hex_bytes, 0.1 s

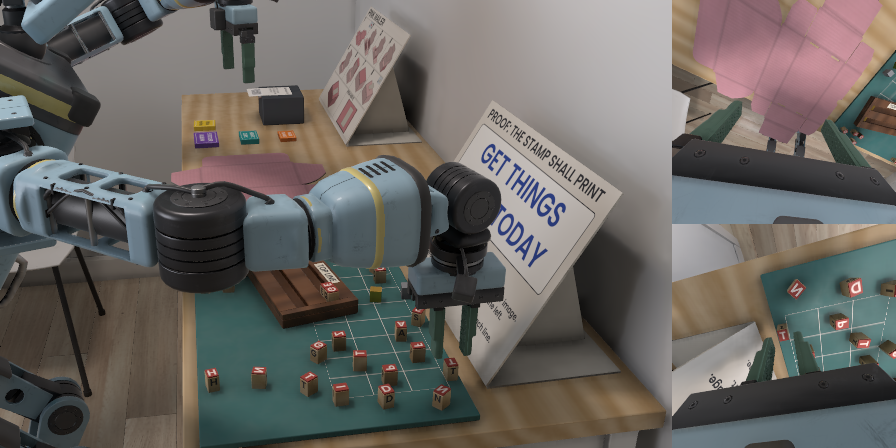R 152 563 859, 1 100 1, -98 1 -18, 27. L -182 347 1465, 0 100 0, 42 0 -91, 110. Base. Camera 620, 0 41 91, 100 -1 0

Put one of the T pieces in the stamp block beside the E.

80C7F9874800800800C03800800800800800800000800800800
